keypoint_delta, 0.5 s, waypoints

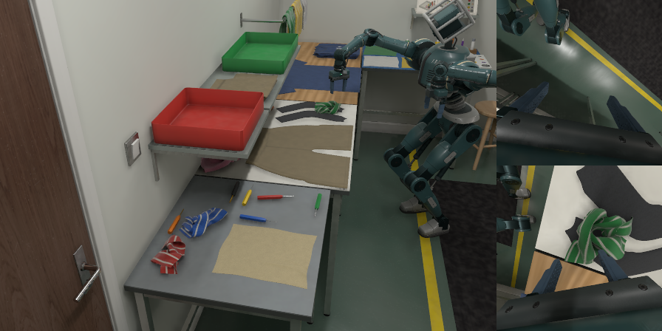R 495 985 2502, 0 100 0, -93 0 -38, 69. L 867 914 2031, 0 100 0, 17 0 -98, 110. Base. Camera 1095, -1 51 86, 100 3 0

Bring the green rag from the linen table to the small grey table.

R494510487502500469499500533
